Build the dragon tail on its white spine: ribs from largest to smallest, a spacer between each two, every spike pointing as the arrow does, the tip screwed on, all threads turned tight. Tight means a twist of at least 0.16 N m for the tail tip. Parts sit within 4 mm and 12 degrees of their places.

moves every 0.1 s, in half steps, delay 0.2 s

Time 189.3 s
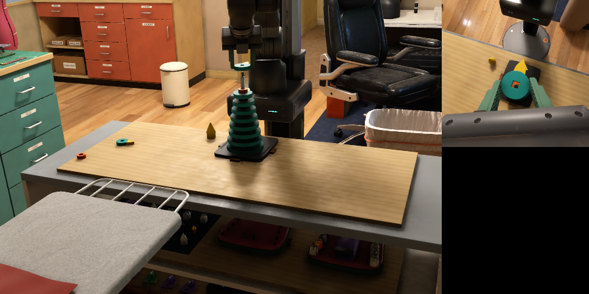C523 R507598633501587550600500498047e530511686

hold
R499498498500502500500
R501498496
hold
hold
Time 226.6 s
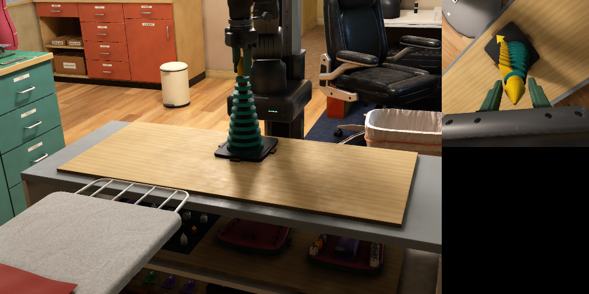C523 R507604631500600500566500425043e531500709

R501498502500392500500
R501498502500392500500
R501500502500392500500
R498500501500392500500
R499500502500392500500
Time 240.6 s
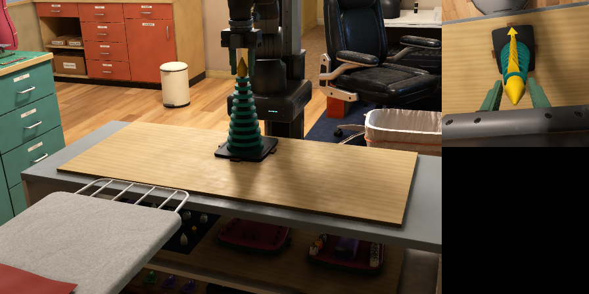C523 R507604631500600500597500475044e531500709

R501500502500392500500
R501498502500392500500
R501498502500392500500
R501498502500392500500
R499498502500394500500
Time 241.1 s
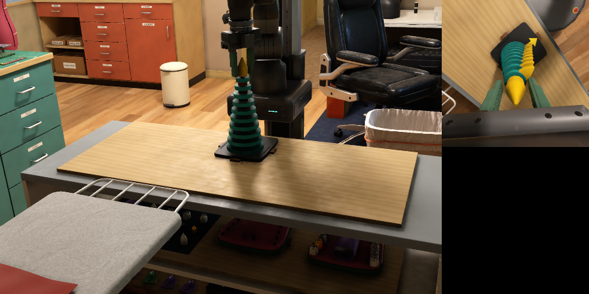C523 R507604631500600500574500567044e531500708

R499500502500394500500
R500500500500394500500
R501500502500400500500
R501498502500414500460
R501498502498446501460
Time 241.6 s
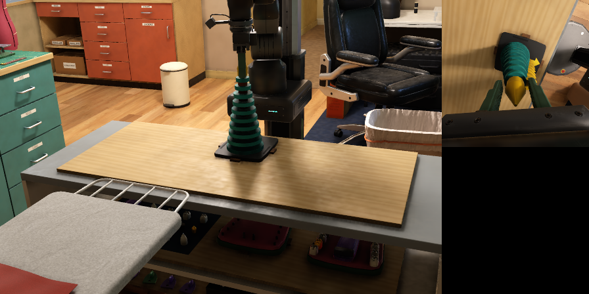C523 R507604631500600500485500599044e531501708

R501498502498478501460
hold
hold
R500500500500500500490
R500500500500500500490
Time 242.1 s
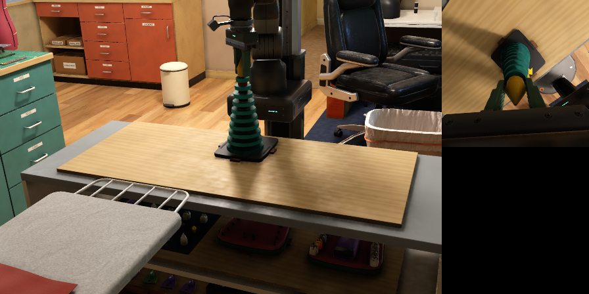C523 R507604631500600500454500589031e531500709

R500500500500500500490
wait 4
R500500500500532500500
R500500500500564500500
R500500500500588500500
R500500500500602500500
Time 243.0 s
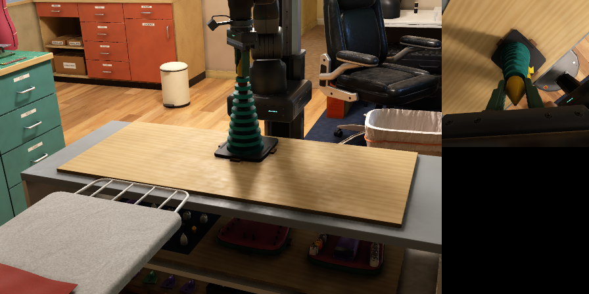C523 R507604631500600500474500597031e531500709

R500500500500608500500
R500500500500608500500
R501500502500608500500
R501500502500608500500
R501500502500608500500
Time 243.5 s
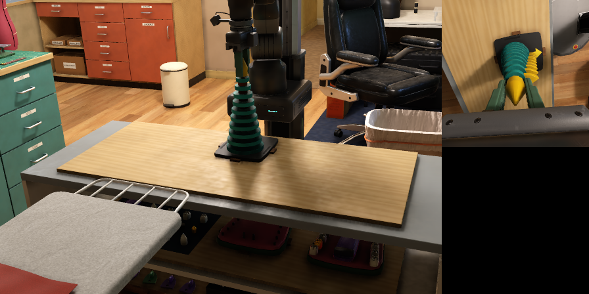C523 R507604631500600500564500576031e531500708

R500500500500608500500
R500500500500608500500
R501500502498608501500
R501500502498608501500
R501500502500608500500
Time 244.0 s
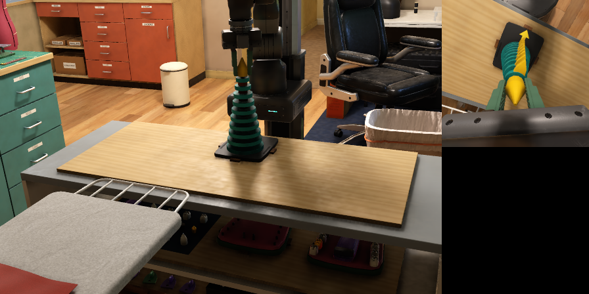C523 R507604631500600500599500488031e531500708

R501500502500608500500
R501500502500608500500
R501500502500608500500
R501500502500608500500
R501500502500608500500
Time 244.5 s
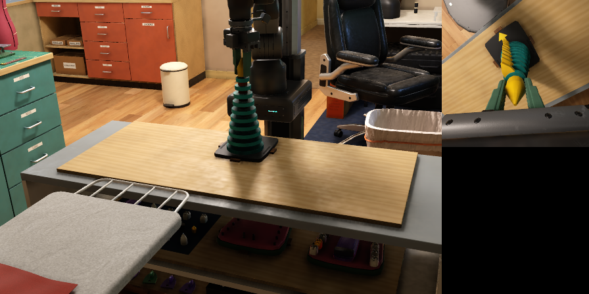C523 R507604631500600500543500410031e531500708

R500500500500608500500
R500500500500606500500
R500500500500606500500
R500500500500608500500
R500500500500606500500
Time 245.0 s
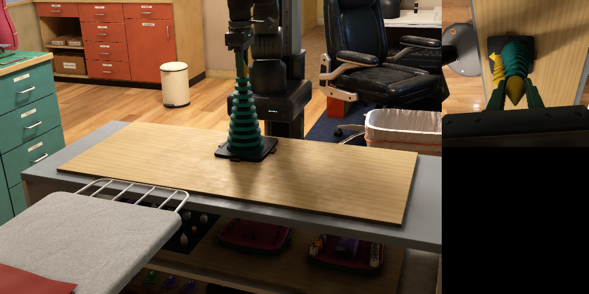C523 R507604631500600500449500414031e531501708

R500500500500598500500
R500500500500586500513
R500500500500554500500
R500500500500524500500
hold
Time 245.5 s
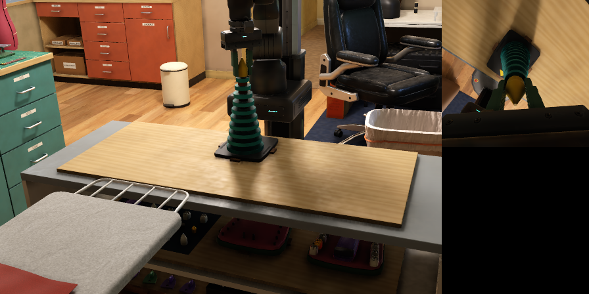C523 R507604631500600500403500477031e531500708

hold
hold
hold
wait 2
R501498502500470500500
R501498502500436500500
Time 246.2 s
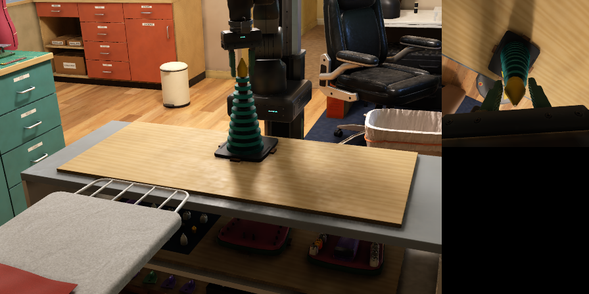C523 R507605631500600500402500479044e531501708

R501500502500414500500
R499500502500402500500
R499500502500396500500
R501498502500394500500
R501498502500394500500
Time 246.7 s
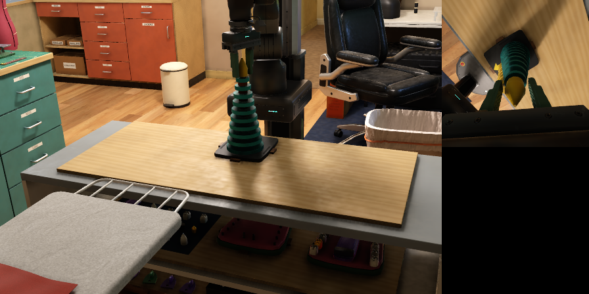C523 R507605631500600500437500423044e531501708

R501498502500394500500
R499500502500394500500
R501500502500394500500
R501498502500396500500
R501498502500396500500
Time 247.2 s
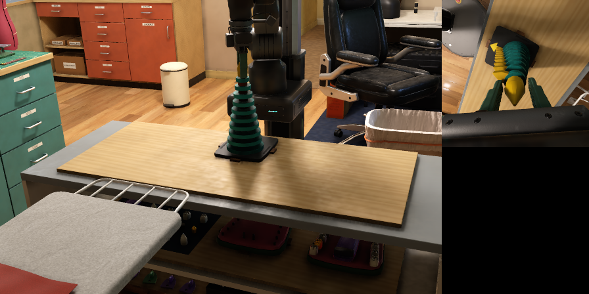C523 R507605631500600500529500404044e531501708

R499498502500394500500
R499500502500394500500
R501500502500394500500
R501500502500394500500
R501498502500394500500
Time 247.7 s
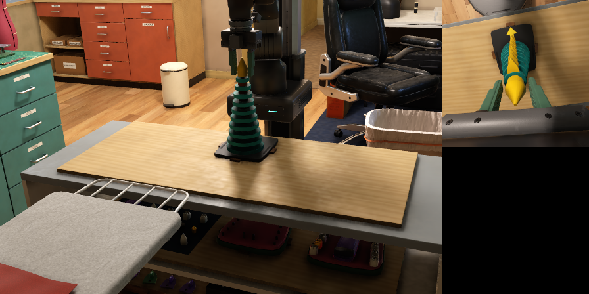C523 R507605631500600500595500470044e531500708

R501498502500394500500
R501498502500394500500
R501500502500394500500
R501500502500396500500
R499498502500396500500
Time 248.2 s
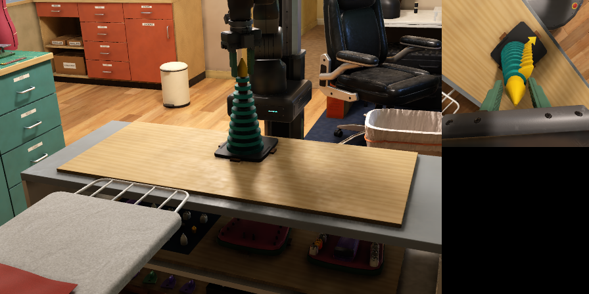C523 R507604631500600500578500563044e531500708

R499498502500394500500
R501498502500394500500
R501500502500394500500
R501500502500396500500
R500500500498404501500
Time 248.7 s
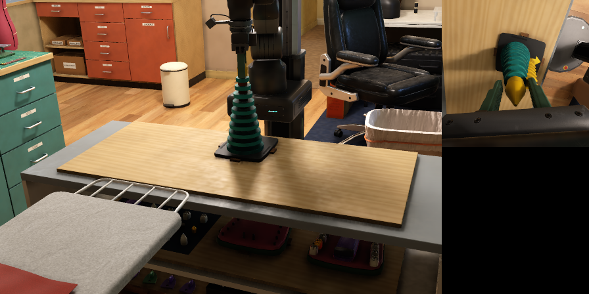C523 R507604631500600500492500600044e531501708

R500498500498416501494
R499498502500446500500
R499498502500478500500
hold
hold
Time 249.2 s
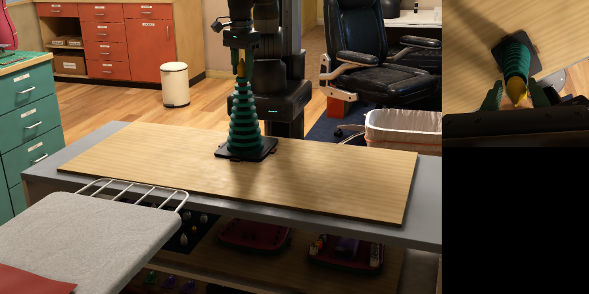C523 R507604631500600500430500571044e531501708

R501500502500500500494
hold
R501500502500500500494
hold
R501500502500500500494
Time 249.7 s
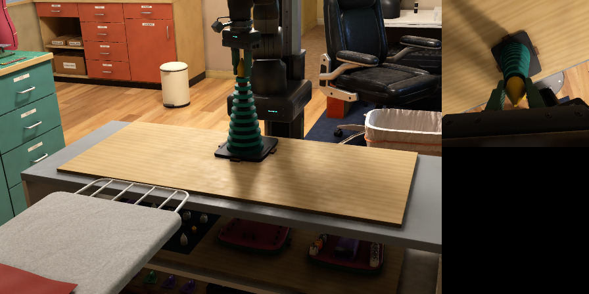C523 R507604631500600500429500571032e531501708

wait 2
R501500502500530500500
R501500502500564500500
R501500502500588500500
R501500502500600500500
R501500502500606500500
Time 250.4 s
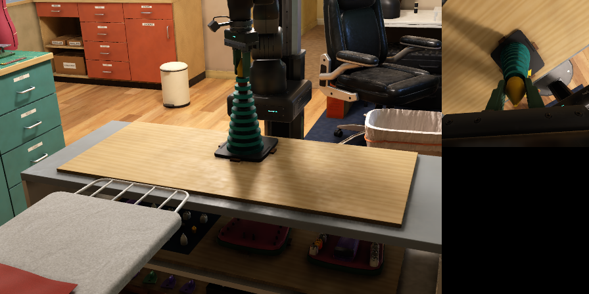C523 R507604631500600500462500593031e531501708

R502500501500608500500
R502500501500608500500
R502500501500608500500
R502500499500608500500
R502500499500608500500
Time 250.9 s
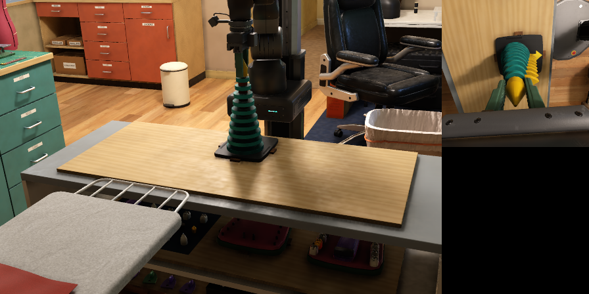C523 R507605631500600500556500583031e531500708

R500500500500610500500
R500500500500610500500
R500500500500608500500
R500500500500608500500
R500500500500608500500
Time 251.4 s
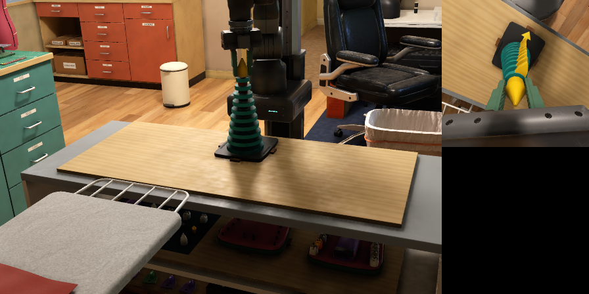C523 R507605631500600500600500497031e531501708

R500500500500608500500
R499500498500608500500
R500500500500608500500
R498500501498608501500
R498500501500608500500
